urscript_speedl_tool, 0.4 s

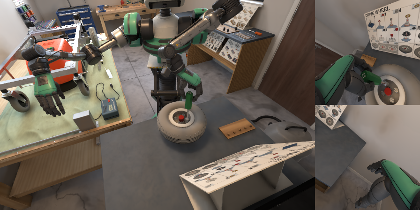R -449 409 470, 0 100 0, 39 0 -92, 95, tips 15 -8 124, 21 102 126, 4 102 125, -12 103 122, -27 100 104. L 111 433 496, -1 100 0, -97 -1 26, 24, tips 15 -26 124, 24 -65 125, 6 -64 125, -10 -40 60, -21 -40 54. Base. Camera 690, -5 69 73, 100 7 0

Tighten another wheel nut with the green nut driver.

speedl(in_tool([0.000, 0.000, 0.000, 0.00, 0.00, 0.00]), a=5) # right
rq_move(2) # right
set_thumb([0.000, 0.000, 0.000]) # right
set_index([0.000, 0.000, 0.000]) # right
set_middle([0.000, 0.000, 0.000]) # right
set_ring([0.000, 0.000, 0.000]) # right
set_little([0.000, 0.000, 0.000]) # right
speedl(in_tool([0.001, -0.002, -0.002, -0.01, -0.01, 1.93]), a=5) # left
rq_move(232) # left
set_thumb([0.000, -0.011, -0.003]) # left
set_index([-0.002, 0.003, -0.001]) # left
set_middle([0.000, 0.005, -0.002]) # left
set_ring([0.000, -0.002, -0.003]) # left
set_little([-0.001, -0.002, -0.006]) # left
set_base([0.000, 0.000, 0.000])
